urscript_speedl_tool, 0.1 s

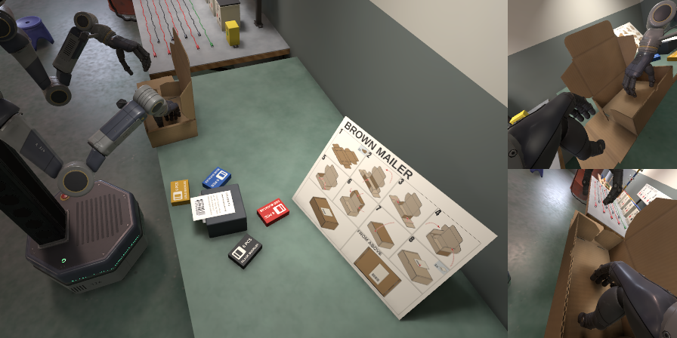R -324 821 892, 1 100 0, 2 0 100, 67, tips 15 7 124, 21 89 125, 5 89 125, -12 91 122, -28 91 108. L -451 727 1106, 28 92 -27, -95 31 6, 50, tips 15 -14 124, 21 -79 125, 4 -79 125, -12 -80 122, -28 -82 109. Base. Camera 838, 0 77 64, 100 0 0

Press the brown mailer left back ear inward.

speedl(in_tool([0.000, 0.000, 0.000, 0.00, 0.00, 0.00]), a=5) # right
rq_move(67) # right
set_thumb([0.000, 0.000, 0.000]) # right
set_index([0.000, 0.000, 0.000]) # right
set_middle([0.000, 0.000, 0.000]) # right
set_ring([0.000, 0.000, 0.000]) # right
set_little([0.000, 0.000, 0.000]) # right
speedl(in_tool([0.001, -0.074, 0.041, -0.19, 0.29, -0.70]), a=5) # left
rq_move(119) # left
set_thumb([0.000, 0.000, 0.000]) # left
set_index([0.000, 0.000, 0.000]) # left
set_middle([0.000, 0.000, 0.000]) # left
set_ring([0.000, 0.000, 0.000]) # left
set_little([0.000, 0.000, 0.000]) # left
set_base([0.000, 0.000, 0.00])
